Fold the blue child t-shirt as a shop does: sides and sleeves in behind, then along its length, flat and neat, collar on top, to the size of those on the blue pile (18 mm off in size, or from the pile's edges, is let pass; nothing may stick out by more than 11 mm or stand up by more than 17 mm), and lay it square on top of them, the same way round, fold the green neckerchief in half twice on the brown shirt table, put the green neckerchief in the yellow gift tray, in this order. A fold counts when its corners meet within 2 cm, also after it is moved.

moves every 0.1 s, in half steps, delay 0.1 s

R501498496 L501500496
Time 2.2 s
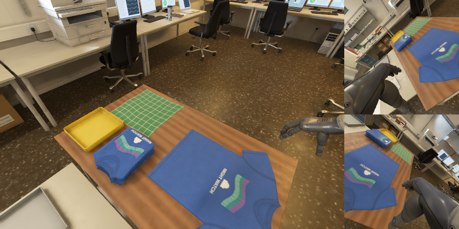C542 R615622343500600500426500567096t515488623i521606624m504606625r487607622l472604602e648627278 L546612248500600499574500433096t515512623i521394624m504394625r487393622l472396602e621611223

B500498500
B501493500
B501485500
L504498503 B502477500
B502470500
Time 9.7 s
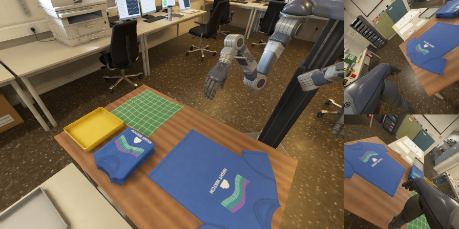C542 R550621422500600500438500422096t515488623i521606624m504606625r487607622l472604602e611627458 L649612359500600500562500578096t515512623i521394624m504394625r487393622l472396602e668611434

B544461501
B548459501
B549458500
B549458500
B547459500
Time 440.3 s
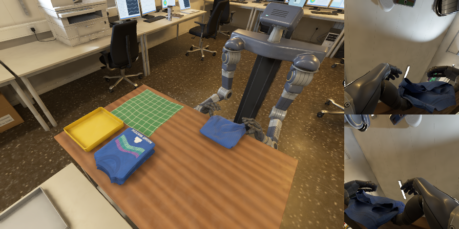C542 R568674438529491405509401512073t515505624i521595625m504590625r488590622l473591608e606698530 L599674414401491506491599489072t515493625i520403627m504410625r488409622l473408608e685698468

R502496502503500496500t500506500i500492500m500499500l500496501 L500494502505500497500t500499500i500504498m500504500r500504500l500503501
R502494502503500496500t500499500i500499499m500497500r500498500l500499500 L500494502504500499500t500501500i500502499m500501500
R502494500505500497500t500501500i500495500m500495500r500498500l500498500 L502496502504500499500t500495500i500499500m500502500r500503500l500503500
R502494500505500497500i500495500r500498500 L502496502503500496500t500499500i500503500m500503500r500503500
R500494502503500496500t500503500i500494500m500495500r500496500l500496500 L502494500503500496500t500497500i500505500m500505500r500505500l500503500
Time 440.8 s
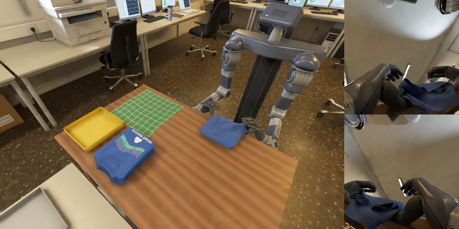C542 R569673438529494404506401508062t515510624i521588625m504585625r488585622l473587609e605698534 L599673414400494506493599492064t515491625i521410625m504414625r488414622l473413610e686698470

R500494502503500496500i500495500 L500492500505500497500t500497500l500503500
R502494500505500497500t500504500i500498500m500499500r500495500l500496500 L500492500505500497500i500505500m500505500r500504500l500505500
R502492500505500497500t500510500i500495500m500498500r500495500l500496500 L500492502505500497500t500497500i500505500
R502492502505500497500t500504500i500495500m500496500 L502494502505500497500t500497500i500505500m500504500r500504500l500503500
R500494502t500499500i500499500m500499500r500497500l500497500 L502494502505500497500t500497500i500505500
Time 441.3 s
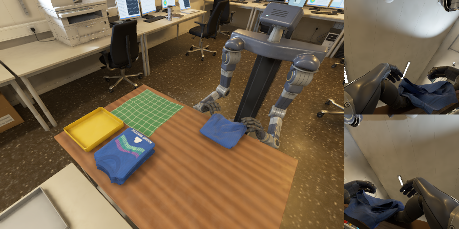C542 R568671438529497404503400504048t515517624i521580625m504581625r488578622l473580609e604697538 L598671414400497506497600496053t515487625i521418625m504421625r488420622l473419609e686697472

R500494502502500498500t500503500i500498500m500498500r500496500l500496500 L502494500503500496500t500496500i500505500m500502500l500502500
R500496500502502498500t500501500i500498500m500498500r500499500l500499500 Li500502500r500505500l500505500
R502498500502500498500t500505500i500496500m500498500r500497500l500497500 Lt500491499i500504500m500503500r500505500l500506500
Rt500499500i500498500m500498500r500502500l500502500 L500498502502500500500t500497499i500502500m500501500l500504500
Lt500501500i500501500r500497500l500497500
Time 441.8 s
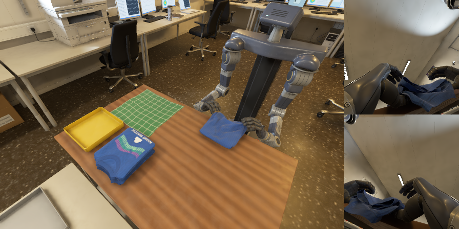C542 R568670438529499404501400501042t515519624i521576625m504577625r488575622l473577609e603697539 L599671414400499506499600498041t515480624i521424625m504425625r488427622l473425609e686697472

Rl500502500 L502498502500500500500i500499500m500499500
Lt500502500
hold
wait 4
R502498502
hold
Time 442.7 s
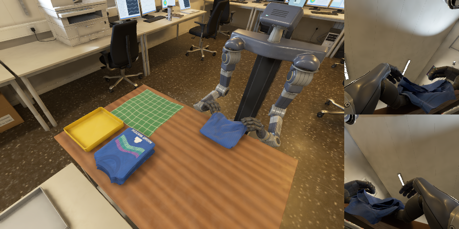C542 R568670438529499404501400501044t515517624i521576625m504576625r488577622l473579609e603697539 L599670414400499506499600499044t515483624i521424625m504424625r488423622l473421609e686697473

Rr500499500 Lt500499500
R502498500503500505500 L500498502498500498500
R502498498507502507500t500503500i500499500r500494500l500494500 L500498502497500495500t500497500i500501500m500501500r500506500l500506500
R504498499511502510500t500508499i500496500m500498500 L500500502495500493500t500492499i500504499m500502499
R506500499512500514500t500501500i500499500m499500500 L500500502495500493500t500499500i500501500m500501500l500504500
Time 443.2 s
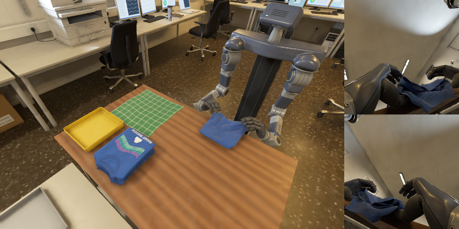C542 R569670437528505404506400496040t515520624i521575625m504576625r488572622l472574609e603697540 L598671414400502506502600497040t515480624i521425625m504425625r488428622l472426609e686697473

R504500499512500514500t500506499i500496500m500498500r500497500l500498500 L500500502495500493500t500494500i500503500m500502500r500503500l500502500
R502498498512500512500t500499500i501500500m500501500r500499500 L500500502495500493500t500502500i500499500m500499500r500501500
R502500500509500509500t500504500i500497500m500499500r500498500l500498500 L500502502497500493500t500495500i500503500m500501500r500501500l500502500
R502500500505500505500t500500501m500498500r500500499l500499500 L500502502499500496500t500499500i500502500m500502500l500501500
R502502500t500501500i500497500m500495500r500500499 L502502502500500498500i500504500m500504500
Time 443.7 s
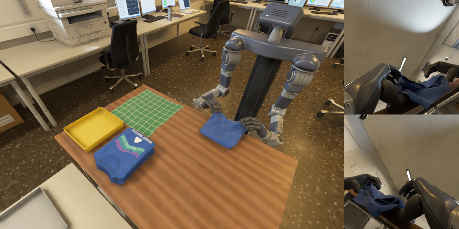C542 R569671437527517405516402487034t515524624i521571625m504574625r488569622l472571609e604697538 L598671414401508506508599494034t515476624i521428625m504426625r488430622l472429609e686697472

R502502502t500502500i500496500r500499500l500499500 Lt500498500i500504500m500504500r500502500l500501500
R500502502500500498500m500495500 L502502500502500500500m500504500
R500504502t500504500i500496500m500495500r500496501l500497500 Lt500496500i500504500m500504500r500503500l500503500
R500504502500500498500t500501500i500499500m500498500r500496500l500496500 L500504500502500500500m500504500
R500504502499500496500t500504500i500497500r500495500l500494500 L502504500502500500500t500496500m499500500r500504500l500505500
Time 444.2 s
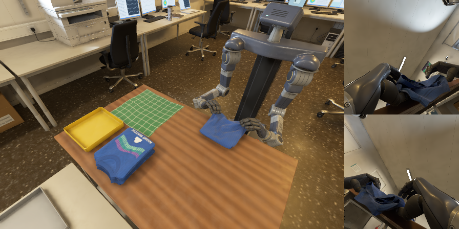C542 R569672437527517405515402487025t516526624i521566625m504567625r488566622l472569609e603697539 L598672414401508506508600495024t515473624i521434625m504433625r488433622l472431609e686697473

R500504502497500493500t499501500m500498500r500498500l500498500 L502504500504500501500t500490498i500505499m500502499r500504500l500505500
R500504502495500493500t499504500i500495500m500495500r500497500l500497500 L502502500504500501500t501484496i500508498m500504499r500504500
R500502502495500491500t500504500 L502502502504500503500t501486496i500508498m500505499r500503500l500503500
R499504504496500489500t500504500i500496500m500495500r500496500l500496500 L502504500505500505500t501490497r500503500
R499504504493500491500t500504500m500496500 L502504500i500505499m500503500r500503500l500503500
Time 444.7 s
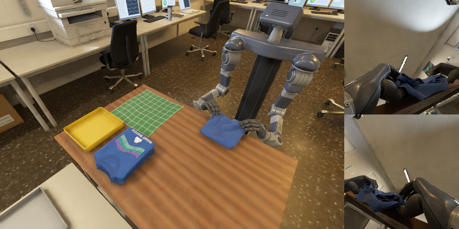C542 R568673437528511405507401490015t515531624i521561625m504562625r488562622l472563609e603697541 L598673414400506506506600499007t516460622i521440624m504437624r488439622l472437609e686697473

R500504502493500493500t500504500i500496500m500495500r500496500l500496500 L502502500504500503500t501493498m500503500
R502502502493500493500t500504500 L502504500504500503500i499506499r500502500l501502500
R502502502495500493500t500504500i500495500m500495500r500495500l501495500 L502502502503500505500t501492497m500503499r500502500l501502500
R500502502495500493500t500505500i500494500m500495500r500495500l501495500 L502500502t501491497i500507498r500503500
Rt500505500i500494500m500495500r500495500l500495500 L502500502502500502500i500507498m500503499l500502500
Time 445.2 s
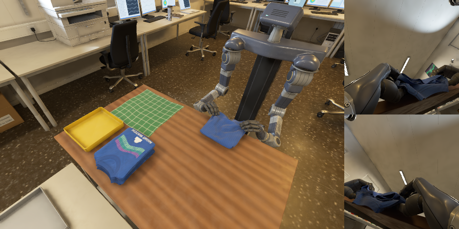C542 R568674438529504404500400496006t515535625i521556626m504556626r488555622l473557609e603697541 L598674414400503506503600502005t515461622i521441624m504440624r488442622l473440609e686697474

R502498502496500497500t500506500i500493499m500494500r500494500l500495500
Rt500505499i500492498m500494499r500495500l500495500 Lt501490497
Rt500504499i500492498m500493499r500495500l500495500 Lm500503500r500502499l500501500
R500500500t500512497i499493498m500496498 Li500507498
Rt501520494i499491496m500496497 Lt501489496i500508498l500501500
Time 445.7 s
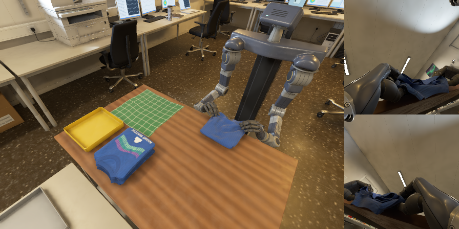C542 R568674438529502404499400497003t516533626i522552626m504551627r488548622l472550609e603697541 L598674414400502506503600503005t515460623i521441625m504441625r488443622l472442609e686697474

Rt501527491i498487495m501494496 Lm500504499r500502500l500501500
Ll500501500
Lt501488496i499509497r500502500l500501500
Ll500501500
hold
Lt501487495m501504498r500502499l500501500
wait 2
Lm500504499
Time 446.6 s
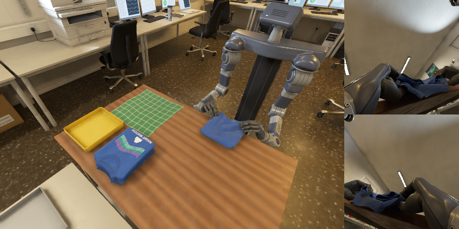C542 R568674438529502404499400497002t516536626i521554627m504553626r488547622l472549609e603697541 L598674414400502506503600503004t515461623i520442625m504442625r487446622l472445609e686697474

hold
hold
hold
Li499510497r500502500
hold
hold
Ll500501500
Lm500504498
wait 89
Re504500499
Re509502495
Re509502493
Re509500493
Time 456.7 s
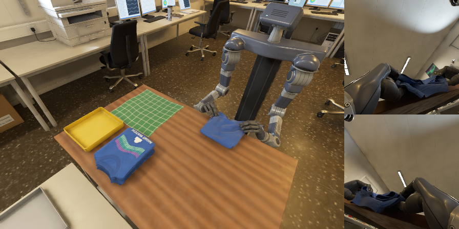C542 R568674438528502404499400497002t516536626i521554627m504553626r488547622l472549609e603697540 L598674414400502506503600503004t515461623i520442625m504442625r487446622l472446609e686697474

R502498502500500498500
Re509500493
hold
hold
hold
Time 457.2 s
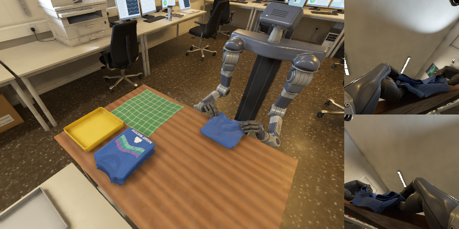C542 R568674438528502404498400497002t515536626i521554627m504553626r488547622l472549609e605697539 L598674414400502506503600503004t515461623i520442625m504442625r487446622l472446609e686697474

R502498500e505500495 L500496500502500500500
R500494500502500498500 L500494500
R498490502505502497500 L502492500505500497500
R502490500507500495500 L502488500507500495500
R502486502507500493500 L500486500509500493500
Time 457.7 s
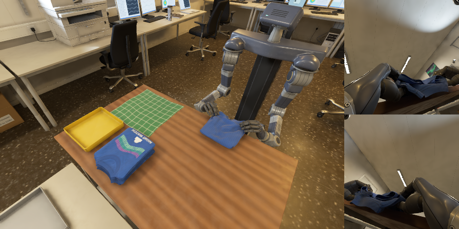C542 R568673438528505404495400494002t515536626i521554627m504553626r488547622l472549609e606697539 L598673414400504506504600506004t515461623i520442625m504442625r487446622l472446609e687697475

R500482502509500493500 L500484500509500491500
R498482500511500492500 L500482500509500491500
R498480500512500490500 L500480500512500490500
R500480500512500490500 L500480500514500490500
R500480500512500490500 L500478500512500490500t502486495
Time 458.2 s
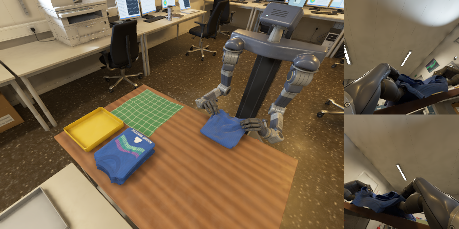C542 R568668437529512405487402484002t515536626i521554627m504553626r488547622l472549609e607697542 L598668413401512507513598517004t515461623i520442625m504442625r487446622l472446609e687697477

R498478500512500490500 L500478498512500490500
R498478498512500490500 L500480498512500490500
R498480498511500492500 L500480498511500492500
R498480498511502492500 L498478498511498492500
R498478498514500490500 L498478498514500490500
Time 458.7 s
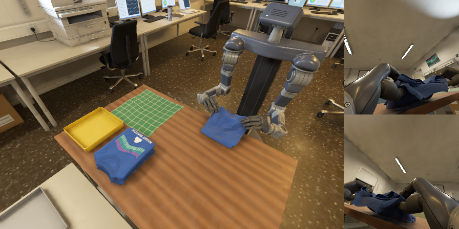C542 R567663437530520407478406473002t515536626i521554627m504553626r488547622l472549609e607697542 L597663412402520509522594528004t515461623i520442625m504442625r487446622l472446609e687697478

R496476497514500488500 L499478496514500488500
R495474495514502488500 L497476493514500488500
R495476495514500488500 L495474493514500488500
R495476495514500488500 L495474493514500488500
R495474493514500488500 L495474493516498488500
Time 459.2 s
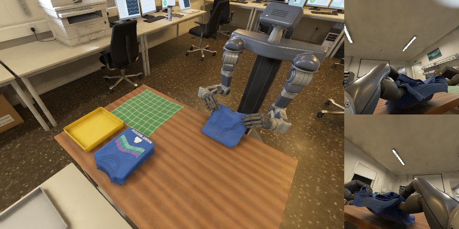C542 R566657435533529410468414460002t515536626i521553627m504553626r488547622l472549609e606697538 L596657411405530513532586540004t515461623i520442625m504442625r487446622l472446609e686697473

R495474493516500488500 L497476493516498488500
R493476495516500488500 L495476493514500488500
R495476495514500488500 L495476495514502488500
R495476493514500488500 L495476495514500490500
R495476493514500488500 L495478495514500490500
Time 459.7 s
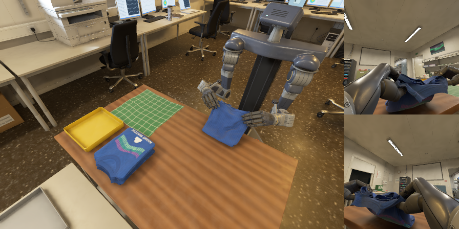C542 R564651433537538415459425448002t515536626i521553626m504553626r488547622l472549609e603698528 L595651408409538517541575552004t515461623i520442625m504442625r487446622l472446609e684698465

R495476495514500488500 L495476495514500488500
R495476495514500488500 L495474493516500486500
R495476493516500486500 L495474493516500486500
R495474493516500486500 L495474493516500488500e489492444
R495472493516500488500 L495474493516500488500
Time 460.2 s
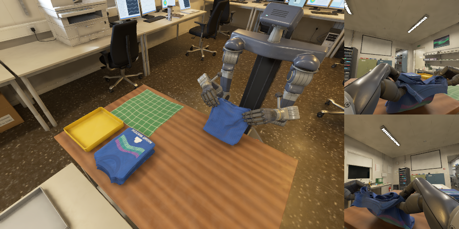C542 R562645431542545421451438438002t514536626i521553626m504553626r488547622l472549609e598696514 L593645407414545523549562562004t515461623i520442625m504442625r487446622l472446609e681697452

R495474495516500488500 L495476493516500486500
R495476495514500488500 L495476495514500488500
R495478495514500488500 L495478495514500490500
R497480495514500490500 L497478495514500490500
R497482495511500492500 L497482495511500492500
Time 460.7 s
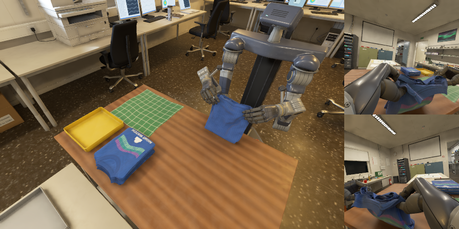C542 R561639429547551428445453431002t514536626i521553626m504553626r488547622l472549609e590691500 L592639405419550530555547569004t515461623i520442625m504442625r487446622l472446609e677692438

R496484497507500493500 L498484498507500493500
R498488498505500495500 L498488500505500495500
L500492500505500497500
R502496500502500500500
hold
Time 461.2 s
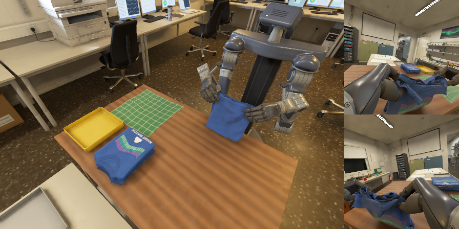C542 R560637428549552430443459429002t514536626i521553626m504553626r488547622l472549609e588688496 L591637404421552533557541572004t515461623i520442625m504442625r487446622l472446609e675690432

hold
hold
hold
hold
hold
R500500502
hold
hold
R502498502
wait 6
L500500502
R500500502e507494507 Le505494509
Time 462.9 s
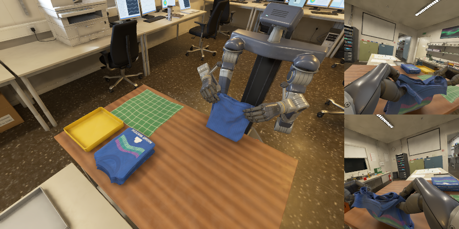C542 R560637428549553431443459429002t514536626i521553626m504553626r488547622l472549609e587688496 L591637404421552533557541572004t515461623i520442625m504442625r487446622l472446609e675690432

Re510492514 Le508490513
R502500502e511490518 Le507488517
Re511490518 Le507488521
Re513486520 Le506484523
Re514484525 Le508482526
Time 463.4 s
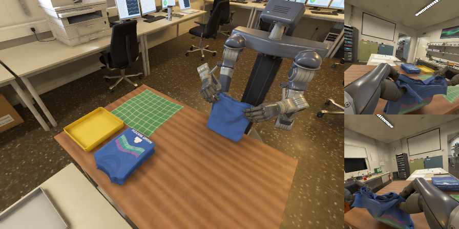C542 R560637428549553431443459429002t514536626i521553626m504553626r488547622l472549609e590685500 L591637404421552533557541572004t515461623i520442625m504442625r487446622l472446609e677687437

Re516482527 Le509478530
R502500502e518478529 Le511476532
Re517476531 Le511472532
Re517474533 L502500500e511470534
Re515470533 Le511468534
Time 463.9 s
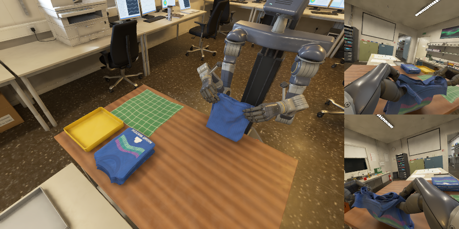C542 R560637429549553431443459429002t514536626i521553626m504553626r488547622l472549609e595679509 L591637404421552533557541572004t515461623i520442625m504442625r487446622l472446609e679680446

Re515468533 Le509466532
Re515468531 Le509466532
Re513466530 Le509466530
Re512466528 Le508464528
Re512464526 Le508464528
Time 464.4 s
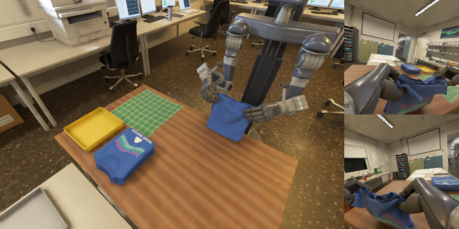C542 R560637429549553431443459429002t514536626i521553626m504553626r488547622l472549609e599670518 L591637404421552533557541572004t515461623i520442625m504442625r487446622l472446609e682670455

Re510464526 Le506462525
Re510464526 Le506462523
Re508462524 Le507462521
Re509462522 Le505460521
Re507460521 Le505460521
